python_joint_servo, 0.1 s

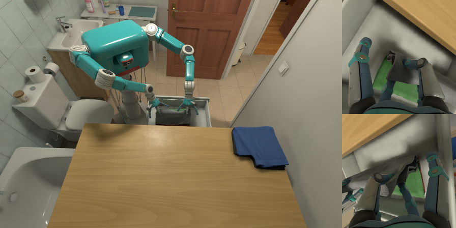R joints 98 14 -110 84 65 -47 -64, 503 37 844, 45 14 -88, -89 19 -42, 3, tips 0 -15 122, 75 0 122, 0 2 123, -85 0 117. L joints 66 44 -72 71 -104 50 -8, 631 216 845, 39 -25 -89, 56 -70 44, 3, tips 0 17 122, 75 0 122, 0 1 122, -76 0 122. Torso joints 453. Base. Camera 1121 -348 1881, -44 36 -82, 58 81 4
right.servo_j([1.708, 0.241, -1.927, 1.467, 1.141, -0.827, -1.109])
right.gripper.move(0.003)
right.move_thumb(0.000, -0.015, 0.122)
right.move_index(0.075, 0.000, 0.122)
right.move_middle(0.000, 0.002, 0.123)
right.move_ring(-0.085, 0.000, 0.117)
left.servo_j([1.150, 0.767, -1.250, 1.231, -1.819, 0.871, -0.147])
left.gripper.move(0.003)
left.move_thumb(0.000, 0.017, 0.122)
left.move_index(0.075, 0.000, 0.122)
left.move_middle(0.000, 0.001, 0.122)
left.move_ring(-0.076, 0.000, 0.122)
torso.move(0.453)
base.move(0.000, 0.000, 0.000)

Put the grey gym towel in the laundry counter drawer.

right.servo_j([1.698, 0.203, -1.931, 1.456, 1.140, -0.836, -1.116])
right.gripper.move(0.000)
right.move_thumb(0.000, 0.007, 0.108)
right.move_middle(0.000, -0.030, 0.093)
right.move_ring(-0.085, 0.000, 0.118)
left.servo_j([1.134, 0.787, -1.259, 1.254, -1.813, 0.885, -0.157])
left.gripper.move(0.000)
left.move_thumb(0.000, -0.005, 0.108)
left.move_index(0.075, 0.000, 0.121)
left.move_middle(0.000, 0.029, 0.094)
left.move_ring(-0.075, 0.000, 0.122)
